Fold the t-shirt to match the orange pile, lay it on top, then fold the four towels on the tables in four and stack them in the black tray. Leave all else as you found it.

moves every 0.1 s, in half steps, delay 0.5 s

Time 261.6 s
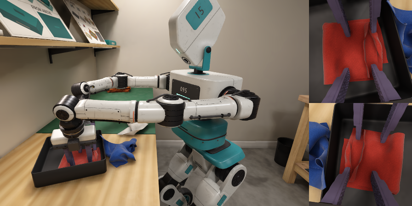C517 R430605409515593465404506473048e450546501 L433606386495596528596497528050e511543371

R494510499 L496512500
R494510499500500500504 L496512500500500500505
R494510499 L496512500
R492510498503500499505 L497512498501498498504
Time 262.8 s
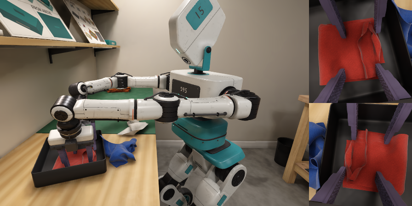C517 R427605408515593465404505472068e450546499 L431606386494596528596498528069e509544380

R488510500501494498500
R487510499501494498500
R487510499501494498500
R488510500504494497500
R490510501504496497500
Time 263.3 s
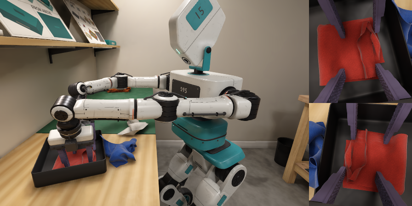C517 R427605408516592465404505471068e450546499 L431606386494596528596498528069e508544381

R494510499501498498500
R497510501
hold
hold
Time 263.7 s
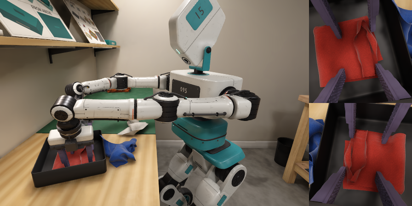C517 R425605408517592465406505467068e450546496 L431606386494596528596498528069e508544381

L500502500500500500497
L501498498500500500492
L504494500500500500500
L505486503499500502497
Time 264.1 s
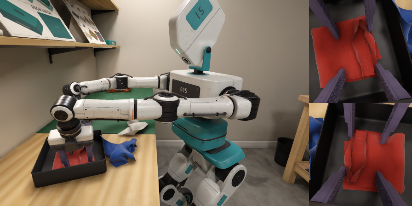C517 R423605408518592466407505465068e450546494 L431606386494596528596498528069e508544380

L505484503500500504500
L508486502499500506489
L508488507501498510500
L511490513505494512490
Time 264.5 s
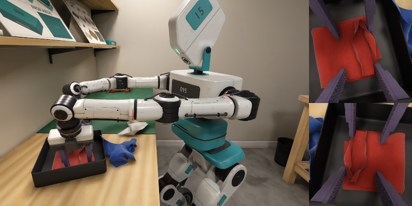C517 R423605408518592466407505465068e450546495 L431606386494596527596498528066e509544377

L514494519507492513500
L516494525507494513492
L513496526506496510500
L511500522505496507500
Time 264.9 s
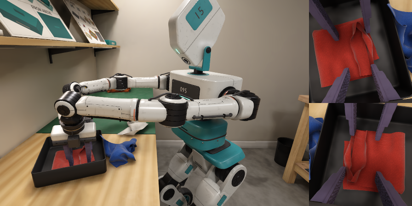C517 R423605408518592466407505465068e450546495 L432603386491596526596501528049e514541367

L507502513
L503502504502500501500
hold
hold
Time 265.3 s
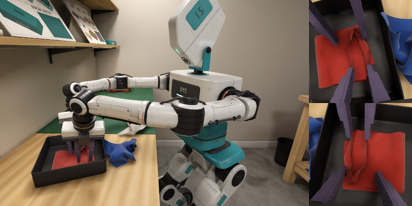C517 R423605408518592466407505465068e450546495 L435600390480594528594510533029e522541353

hold
hold
hold
hold
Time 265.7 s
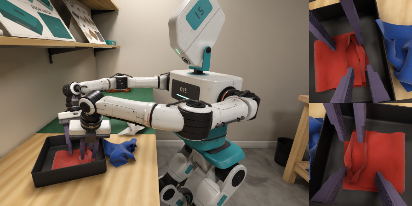C517 R423605408518592466407505465068e450546495 L437600393476592530593513535029e525541350

L492502502495500502506
L484502505491498504514
L479502509487498507500
L478504506484498507512
L480504507482498508500
L484504505482496508500
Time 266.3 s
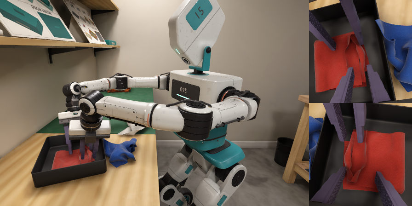C517 R423605408518592466407505465068e450546495 L437600393476592530593513535029e525541350

L492506502485496506500
L496508500
L498510499497500501500
L498512499500500500503
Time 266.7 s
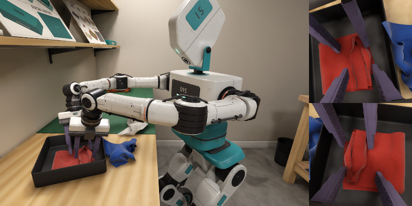C517 R423605408518592466407505465068e450546495 L432601395471594520591521535054e522539353

L499512502500500500500
L500512500
hold
hold
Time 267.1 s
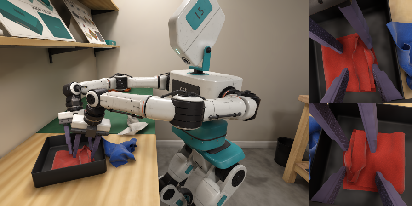C517 R423605408518592466407505465068e450546495 L431602395467594511590527534054e521537355

hold
hold
hold
hold
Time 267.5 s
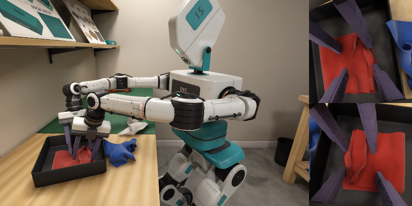C517 R423605408518592466407505465068e450546495 L431604395467594511590528534056e521538355

L498506499
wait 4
L499506497
L500506496
L499506493
L499506490
L498506487
L499506486
L500508484
L498508483
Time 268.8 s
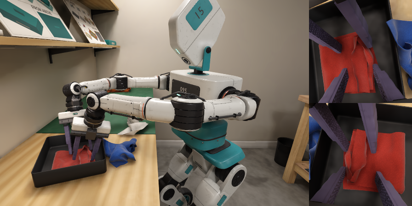C517 R423605408518592466407505465068e450546495 L431604395467594511590528534056e521538355

L497508480
L498508478
L499510477
L499510477
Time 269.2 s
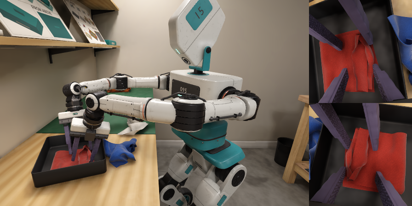C517 R423605408518592466407505465068e450546495 L431604393467594511590528534056e521538355

L500510479
hold
hold
hold
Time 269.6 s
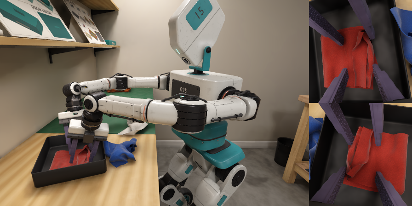C517 R423605408518592466407505465068e450546495 L430604390467594511590528534056e522539353

hold
hold
hold
hold
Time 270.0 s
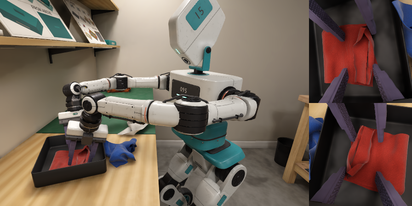C517 R423605408518592466407505464068e450546495 L430604387467594511590528534056e523539352

hold
hold
hold
hold
hold
hold
hold
hold
hold
hold
hold
hold
hold
hold
L501510494
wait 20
L499502497
L500500496498500499497
L500496496
L498490495500500500496
L497488498
L495492497501500498489
L492496493500502491500
L487498486502504485488
L483500481504506481500
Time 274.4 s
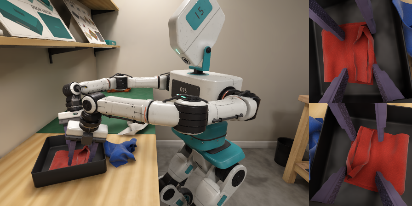C517 R423605408518592466407505464068e450546495 L430604387467594511590527534057e523539352

L485502478504506481496
L490506485502504485500
L495508493500502491500
L497512496500500496500
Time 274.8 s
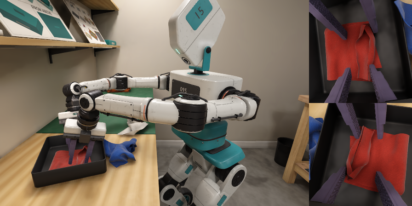C517 R423605408518592466407505464068e450546495 L430602386468594511590526534042e521538354

L497516496
L497518498
L498516499
L500516500
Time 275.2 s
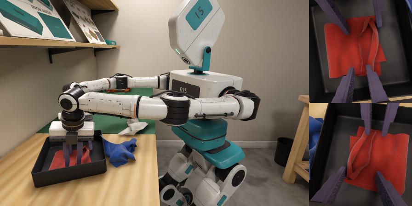C517 R423605408518592466407505464068e450546495 L427602382483597515595512530026e513540368

hold
hold
hold
hold
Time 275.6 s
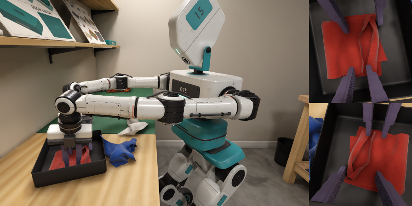C517 R423605408518592466407505464068e450546495 L427604382485598515595510530026e511541372

R499508502503500499500 L498500499
R499506502502500501497 L498494499500500500504
R501504503 L500490500
R501500503499502502500 L502486501500500500508
R501498503500502504500 L502488501
R503498502500500504496 L503490502500500500510
R506498501500500504500 L510496503501500498500
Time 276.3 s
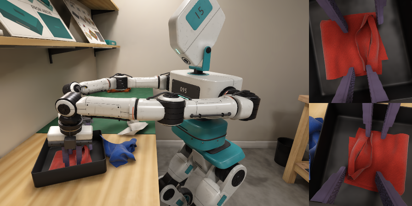C517 R423605408518592466407505464068e450546494 L427605381485598515595510530026e512542371

R508498502500500504492 L515500506502500497510
R510498503502500505500 L517502510502500497500
R511500504502500505500 L519504511503498495504
L514506508
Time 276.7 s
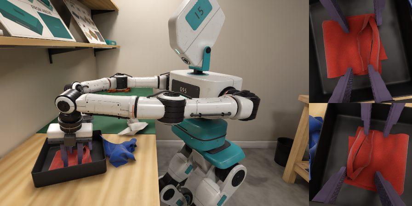C517 R423605408515593466406502465065e450546496 L427603382485598515595510530034e512541371

R503502502501500503500 L507510504
R502504501 L503512499501500498500
R500504500 L500512500
R500504500 L499512502
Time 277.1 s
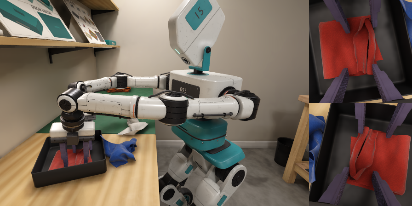C517 R425605409512593466406499465053e450545499 L430602383487598516595508530054e513540367

R500504500 L500512500
L501508498
R500502500
hold
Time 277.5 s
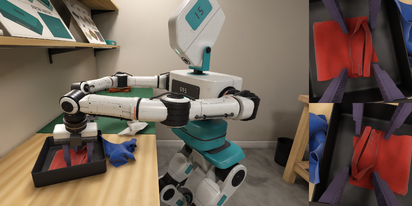C517 R426605409509594467406497465053e450545500 L432604384489598517595505531058e514541366

hold
hold
hold
hold
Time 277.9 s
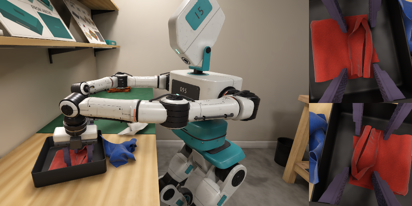C517 R426606409509594467406497465053e450545500 L432606384489598517595505531058e514542366

L500498500
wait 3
R500498500 L500500500500500500496
R500496500500500500495 L500500500500500500492
hold
R500498500
hold
hold
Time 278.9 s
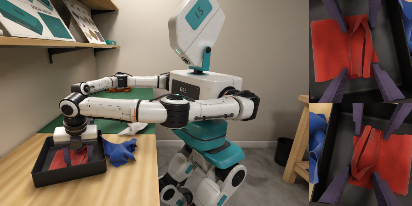C517 R426606409509594467406497465053e450545500 L432606384489598517595505531058e514542366

hold
R500500500500500500493 L500500500500500500492
hold
hold
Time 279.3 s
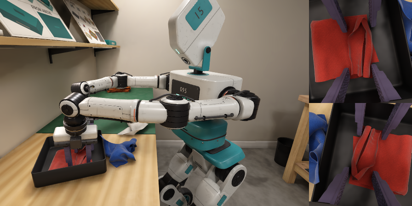C517 R426605409509594467406497465053e450545500 L432606384489598517595505531050e514542366

hold
hold
hold
hold
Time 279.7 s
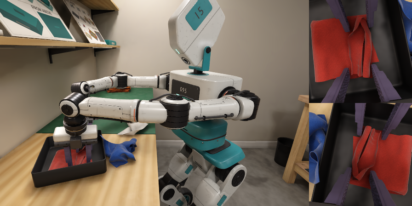C517 R426605409509594467406497465041e450545500 L432606384489598517595505531050e514542366

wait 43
R502500501500500500490 L500500500500500500490
R502500501500500500490 L502500501500500500490
R502500501500500500490 L502500501500500500490
R503500499
R504500500500500500490
R503500502500500500490 L502500501500500500490
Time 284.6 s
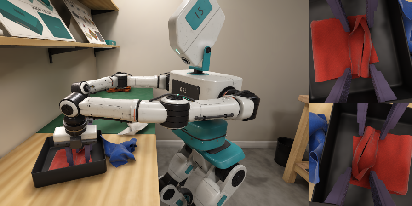C517 R426605409509594467406497465041e450545500 L432606384489598517595505531042e514542366

R501500503500500500496 L502500501500500500490
L503500499500500500490
R500500500500500500491
R500500500500500500491 L500500500500500500490
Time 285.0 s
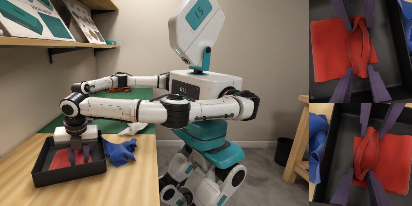C517 R427605409509594467406497465031e450545501 L432606384489598517595505531032e514542366

hold
hold
L500500500500500500497
hold
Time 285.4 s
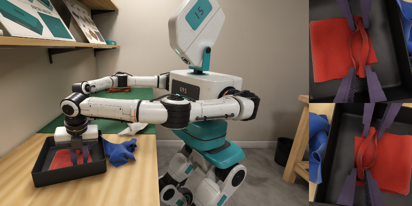C517 R427605410509594467406497465018e450545501 L432606384489598517595505531023e514542365

R502500501500500500494 L500500500500500500495
R502500501500500500494 L500500500500500500495
R500500500500500500495
R498500499500500500495
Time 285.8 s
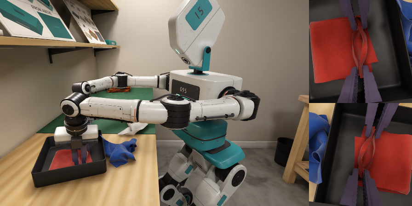C517 R427605410509594467406497465011e450545501 L432606384489598517595505531010e514542365

R500500500500500500495
L500500500500500500490
hold
hold
R497492498499500502500 L498492499499500502500
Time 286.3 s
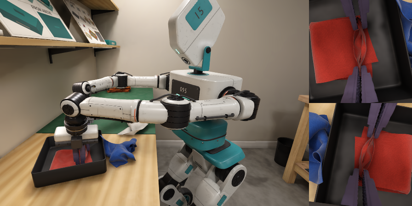C517 R427605410509594467406497465009e450545502 L432606384489598517595505531005e514542365

R493484496498500503500 L497484498497500505500
R491476495499500506500 L497476498496500507500
R489474496498500508500 L495472497498500508500
R489470496497500510500 L492470498498502508500
R487468495495500509500 L492470498497500510500
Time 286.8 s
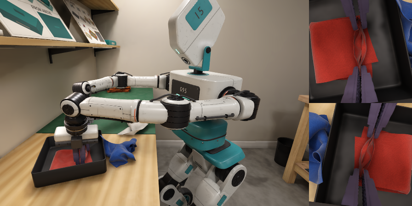C517 R427605410509594467406497465008e450545502 L432606384489598517595505531005e514542365

R489470496495500509500 L492470498497500510500
R489472496498500508500 L493470496498500508500
R489476496498500508500 L494476499499500506500
R493482496 L496482500497500505500
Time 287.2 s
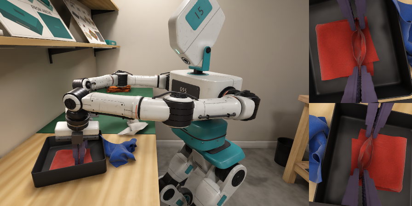C517 R425601409505594465407492465008e450543502 L431601384485598515595510531005e516539362

R497490498498500503500 L498490499498500503500
R498496499499500502500 L498496499
R500500500
R500500500500500500490
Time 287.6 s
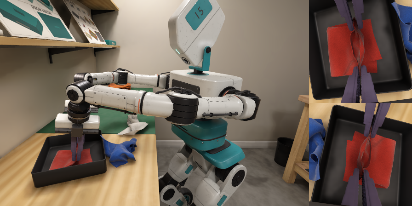C517 R422594408499593463407485465008e450540503 L430595383478597513594517530005e518536360

hold
hold
hold
hold
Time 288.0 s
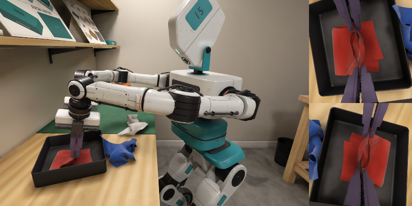C517 R421591408496592462408482465004e450539503 L429592383476596512593520530005e519534359

R498490499499500502500 L502490501498500503500
R497480501499500506500 L502480501499500506500
R497474501498500508500 L500472500500498509500
R497472501498500508500 L498470499500498509500
R497468501497500510500 L498466499500500509500
R497462501496500511500 L500462500500500509500
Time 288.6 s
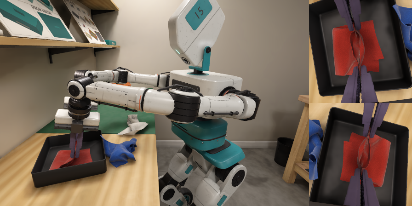C517 R421591408496592462408482465003e450539503 L429592383476596512593520530005e519534359

R498458499496500511500 L502456501499498511500
R498454499496500511500 L502452501498498512500
R498452499496500511500 L501450503498498512500
R499448502496500511500 L501446503499498513500
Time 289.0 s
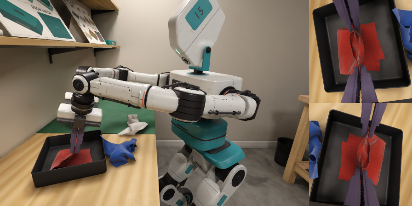C517 R421586408492592461409477466003e450536505 L429587383470595511592525531005e521532356

R502444501496500511500 L503444504499498511500
R503440502496500511500 L505440503499498511500
R508436502496498511500e509466508 L509434505497498510500
R513430505497498510500 L513430505497500510500
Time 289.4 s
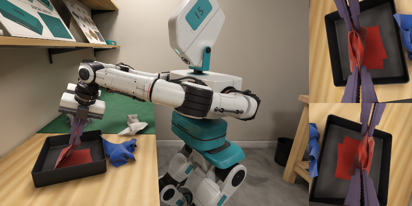C517 R420577408484589458411468466003e451532507 L429578383463592510589533531005e525528353

R518428508497498510500 L518428508496500511500e525460496
R521428507497498510500 L521428507496498511500
R521428507497500510500 L523428508497498510500
R519430506497500510500 L521430507496498507500
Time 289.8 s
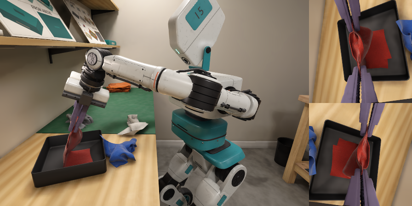C517 R421567408477587455414461468003e452527509 L430567384456589508586540532005e528522351

R518432505498496508500 L519432506497498505500
R516432504498494503500 L518432508498496503500
R514434503 L518434505499496502500
R514438503500496500500 L518436505500494500500
